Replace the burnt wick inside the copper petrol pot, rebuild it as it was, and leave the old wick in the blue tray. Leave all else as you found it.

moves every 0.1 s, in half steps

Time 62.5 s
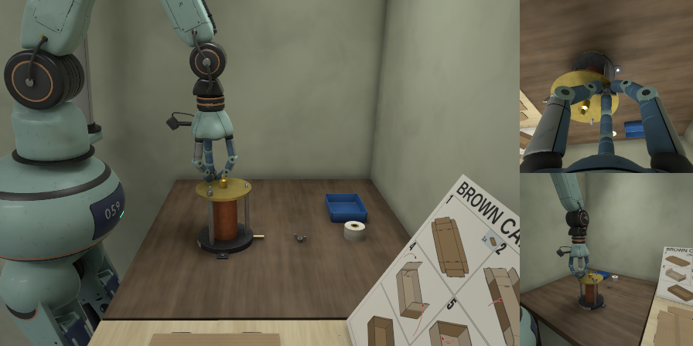C520 R472584466499600500555500583015t500485647i514508647m487507646e429446466

R502500500500388500500
R502502500500386500500
R502502500502388500500t500501499
R502500500502386500500
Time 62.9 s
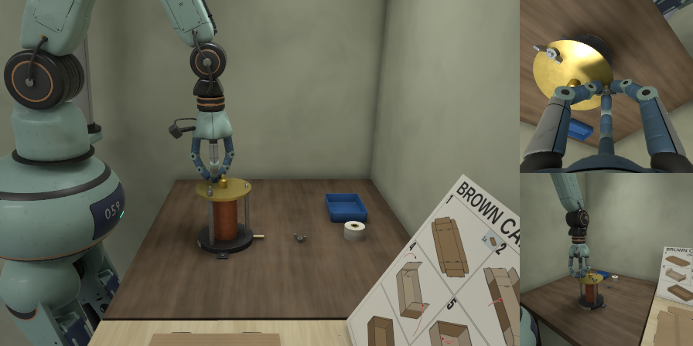C520 R472584466499600500474500597015t500485647i514508647m487507646e430446466

R500500500500386500500
R500500502500386498500
R500500502500386498500
R500498500500394500500
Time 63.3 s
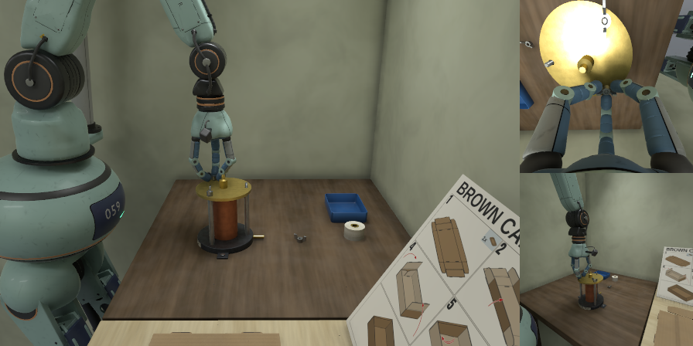C520 R472584466500600500410500543015t500484646i514508647m487507646e429445466

R500480502500434500500t500501500
R500464502500484500500
R500472502500544500500
R500490500500590500500
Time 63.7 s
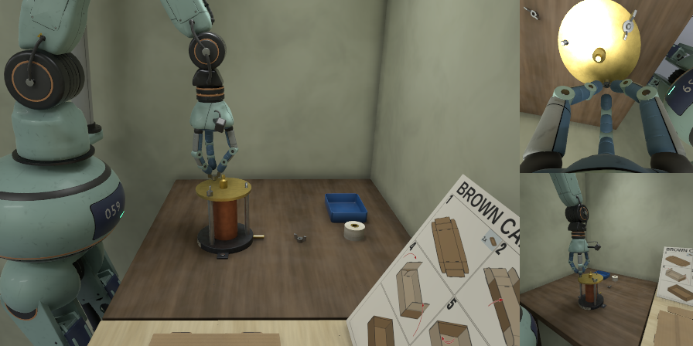C520 R472579467500600500405500530015t500485646i514508647m487507646e425443466

R500500500500610502500
R500500500500612502500t500499500
R500500500500612500500
R500500500500614500500
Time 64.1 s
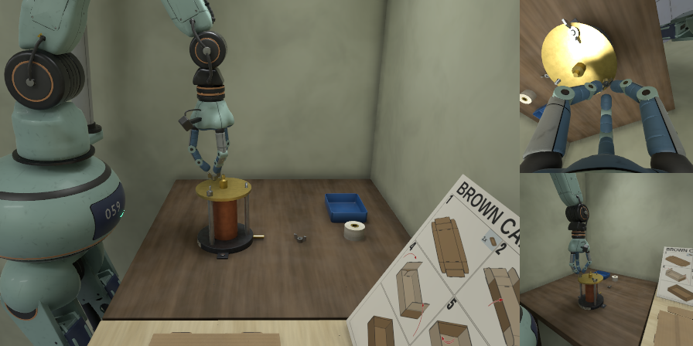C520 R472579467500600500459500591015t500485646i514508647m487507646e424443466

R500500500500612500500
R500500498500612500500
R500500500500614500500
R500500500500606500500
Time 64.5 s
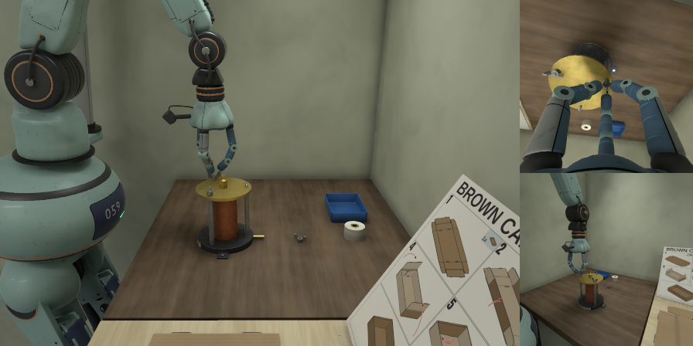C520 R472579466500600500542500591015t500484646i514508647m487507646e424443466

R500500500500566500500
hold
R500500500500504500500
hold
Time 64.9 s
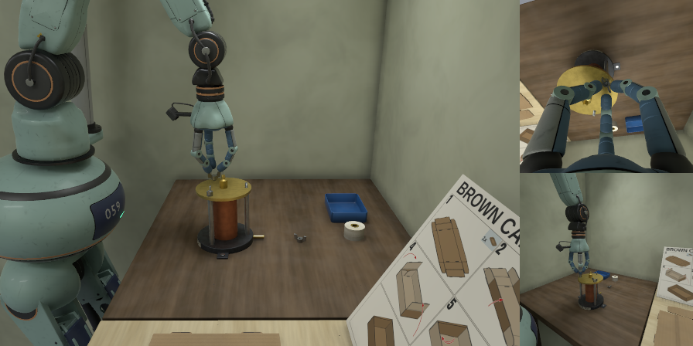C520 R472579466500600500567500575015t500484646i514508647m487507646e424443466

hold
R500512500
R500524500500502500500
R500526500
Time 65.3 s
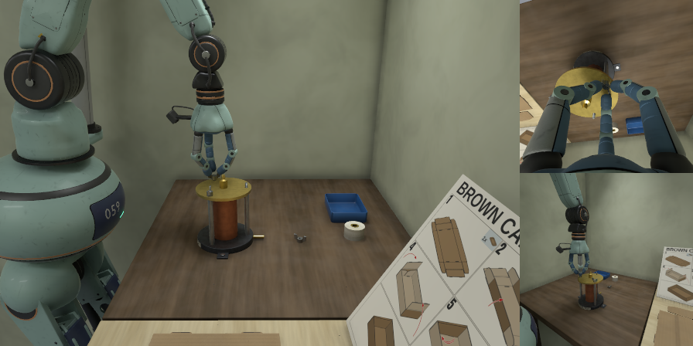C520 R472581466500600500567500574015t500484646i514508647m487507646e427444466

R500520500500494500500
R498512500500452500500t500501500
R500504500500406500500m500501500
R500500502500386500500
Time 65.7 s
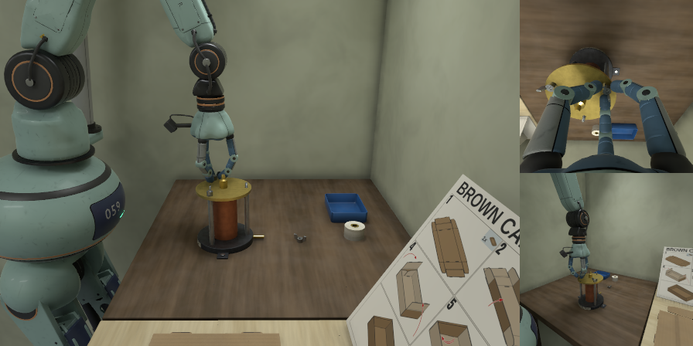C520 R472584466500600500536500593015t500485647i514508647m485506646e429446466

R500500502500384500500m502503500
R498500502500382500500
R498500500500380500500
R498500500500382500500m503504501
